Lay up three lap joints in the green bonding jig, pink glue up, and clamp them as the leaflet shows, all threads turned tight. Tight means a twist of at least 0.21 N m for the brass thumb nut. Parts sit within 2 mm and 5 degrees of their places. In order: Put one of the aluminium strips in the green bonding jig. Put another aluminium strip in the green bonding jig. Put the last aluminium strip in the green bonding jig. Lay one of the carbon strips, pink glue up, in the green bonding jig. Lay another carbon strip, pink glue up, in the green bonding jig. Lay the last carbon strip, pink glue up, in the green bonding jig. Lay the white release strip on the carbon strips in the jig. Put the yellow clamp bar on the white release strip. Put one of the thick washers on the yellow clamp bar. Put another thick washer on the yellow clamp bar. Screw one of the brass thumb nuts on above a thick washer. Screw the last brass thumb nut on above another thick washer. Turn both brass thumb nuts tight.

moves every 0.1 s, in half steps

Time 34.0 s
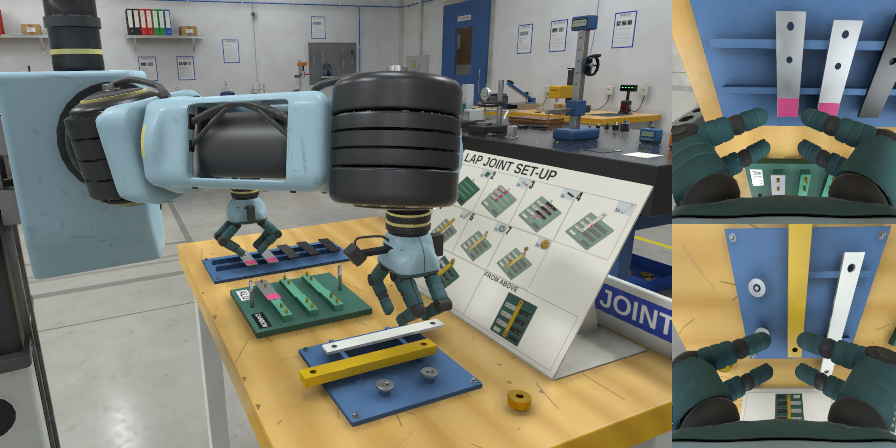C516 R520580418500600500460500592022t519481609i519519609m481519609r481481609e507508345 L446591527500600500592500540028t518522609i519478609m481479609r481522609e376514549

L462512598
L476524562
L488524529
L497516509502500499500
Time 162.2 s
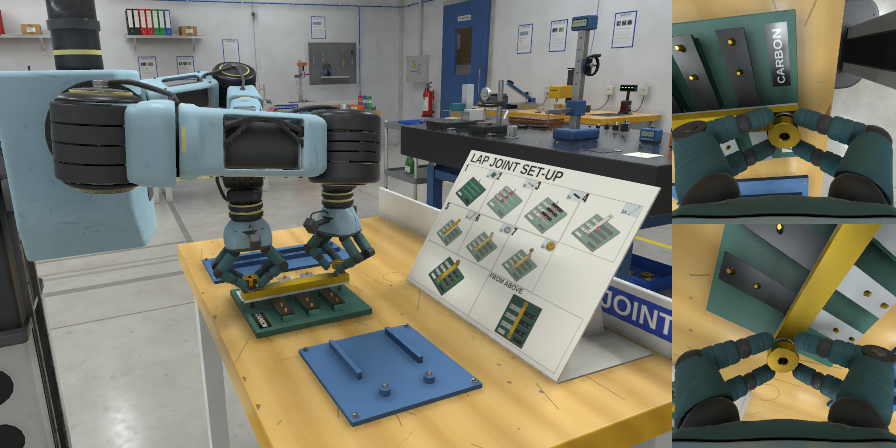C516 R497589490500600500414500551017t519484609i519517609m481516609r481483609e498518415 L456589473500600500409500459017t519516609i519483610m481484609r481516609e441503541

R499498498500358500500 L497498499500360500500e497510503
R497498499500360500500 L497498499500360500500
R497498499500360500500t500505500i500495500m500495500r500505500e499498503 L499498498502360499500
R499498498500360500500 L499498498500358500500
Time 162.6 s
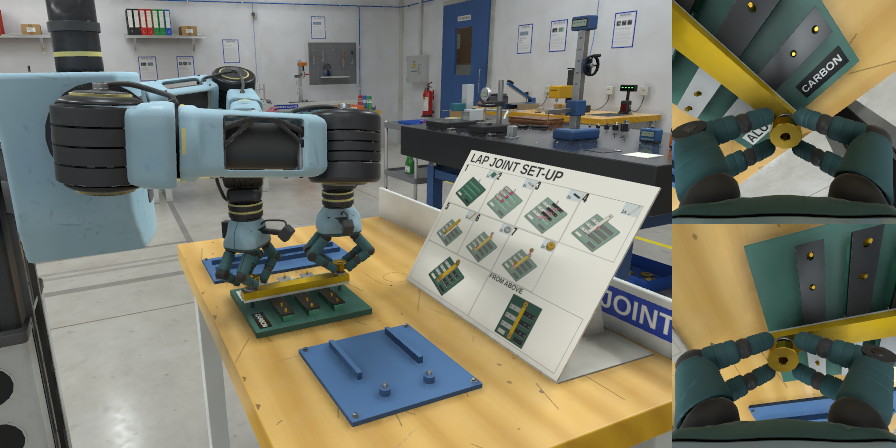C516 R497588490500600500405500468015t519485609i519516609m481515609r481484609e498518415 L456589473500600500472499404017t519516609i519483610m481484609r481516609e441505541

R499498498500358500500t500505500i500495500m500495500r500505500 L499498498500358500500
R497500499500358500500t500503500i500495500m500495500r500505500e499496504 L498500501500358500500
R497498499500374500500t500499500i500495500m500495500r500499500 L497500499502358499500e499516503
R497498499502456499500t500501500i500499500m500499500r500501500 L497498499503360501500
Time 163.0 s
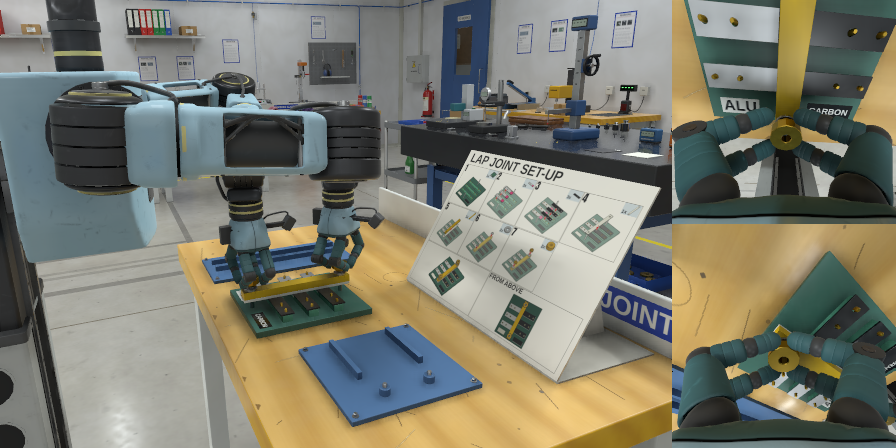C516 R497588490500600499462499408005t519489609i519510609m481510609r481489609e498517415 L456589473500600499555500417017t519516609i519483610m481484609r481516609e440508543

R497498499502548499500t500502499i500498498m500498498r500503498 L497498499500360500500
R498500501500614500500t500504497i500496496m500496496r500506496 L497498499500360500500e497512503
R498500501500638500500t500505496i500495495m500494495r500507495 L498500501500358500500
R497498499500642500500t500504497i500495496e499500504 L497498499501358502500
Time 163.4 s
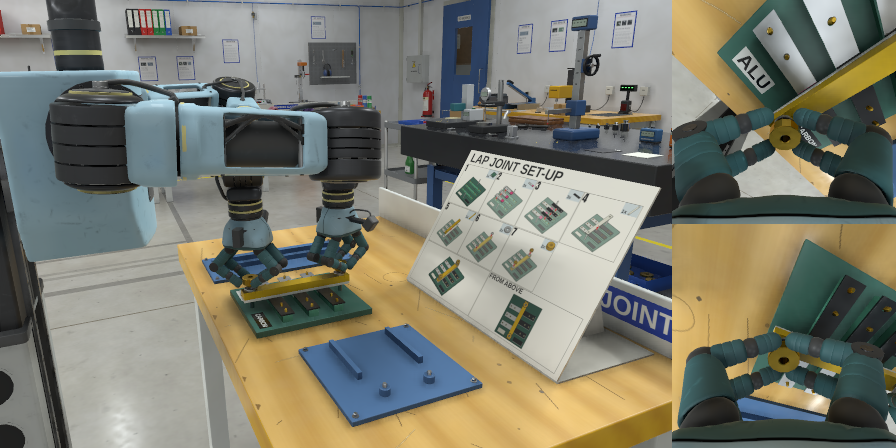C516 R497589490500600500425500434002t519491608i519509608m481509608r481491608e498518415 L456589473500600499599500488017t519516609i519483610m481484609r481516609e440510543

R497498499500642500500r500505497 L499498498501358502500t500495500i500506499m500505500
R497496499500642500500m500495497 L499498498502358499500
R497496499500644500500 L497500499502360499500t500495500m500505500e498516501
R497498499500644500500 L497498499502360499500t500495500i500505500m500499499
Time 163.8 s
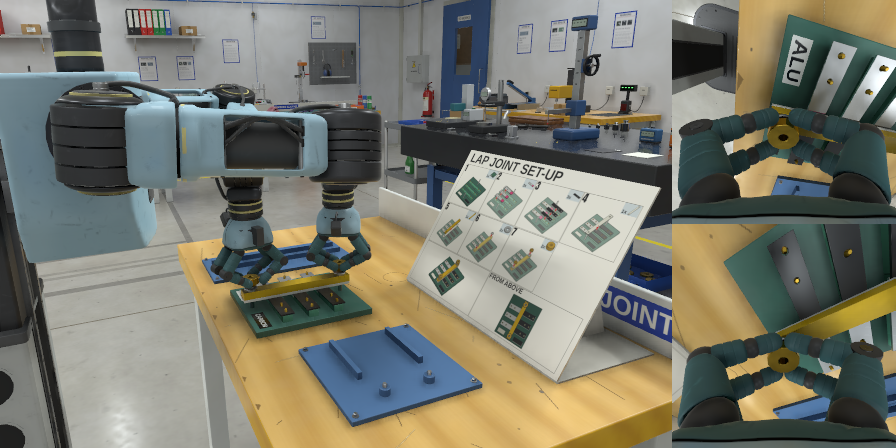C516 R497589490500600500401500516001t519491608i519508607m481508608r481491608e498518415 L456588473500600500573500568007t519511609i519488609m481487610r481516609e439513544

R497498499500644500500e499496504 L497498499500374500500t500495500i500505500
R497498499500642500500 L497500499500454500500t500495500i500505500m500499499
R497496499500642500500 L500500500500544500500t500496500i500505500e502490499
R497498499500642500500 L500500500500610500500t500499499i500501499m500503498r500498499
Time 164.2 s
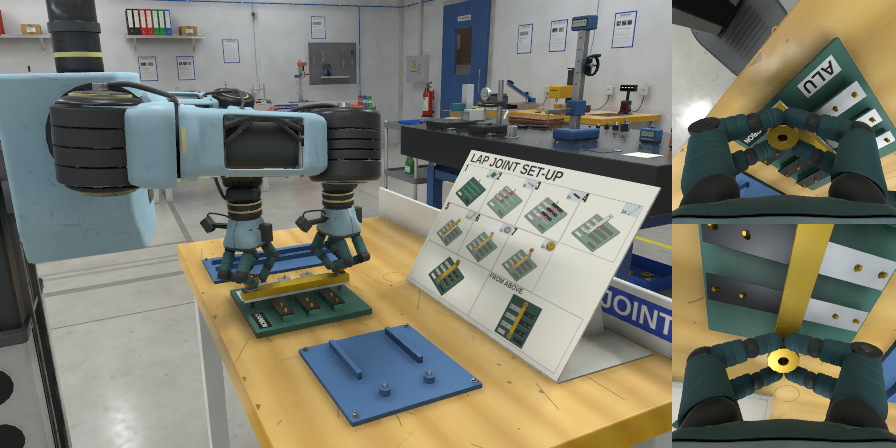C516 R497589490500600500440500580001t519491608i519508607m481508608r481491608e498518415 L456588473500600500537500593000t519506610i519493609m481485609r481516609e439515544

R497498499500642500500 L499498498500634500500t500499498i500503497m500506497r500495498
R497498499500642500500e499498503 L497498499500640500500t500498496i500505495m500507496r500493496
R497498499500642500500 L499498498500640500500
R497496499500644500500 L497498499500638500500t500496497i500506496m500506496r500495497
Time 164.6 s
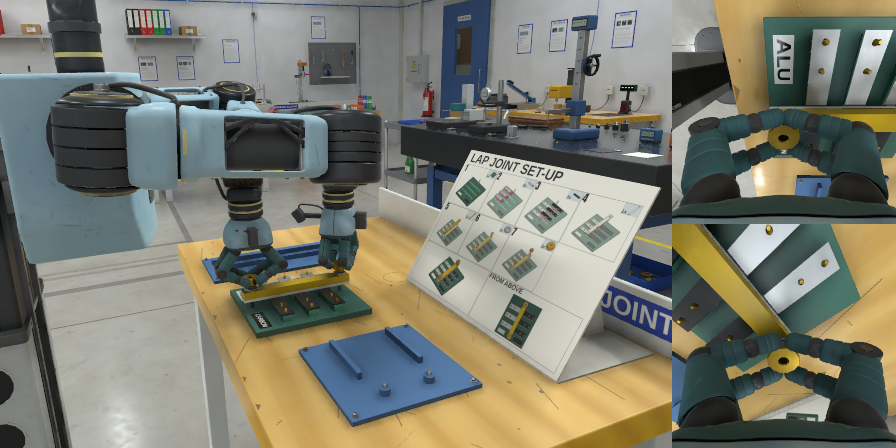C516 R497589490500600500523500597001t519491608i519508607m481508608r481491608e498518415 L456589473500600500592500539000t519506608i519493608m481488608r481513608e439511544

R497498499500644500500 L497498499498638501500m500506497
R497498499500642500500e500504500 L497498499500638500500m500505497e504480499
R497498499500642500500 L497498499500640500500
R497498499499642498500 L498498501499640498500
